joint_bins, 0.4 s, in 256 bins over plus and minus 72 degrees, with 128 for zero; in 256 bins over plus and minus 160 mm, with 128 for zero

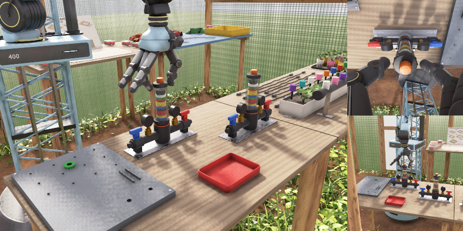R joints -48 34 -19 107 16 42 98, 586 355 198, -1 0 -100, 23 -97 0, 60, tips 0 -43 176, 30 122 159, 0 40 178, -30 122 159. Torso joints 520. Camera 1447 -19 459, -83 41 -37, 45 89 -2

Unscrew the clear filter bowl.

114 132 110 128 144 131 190 101 128 128 128 128 128 128 128 128 128 128 128 128 128
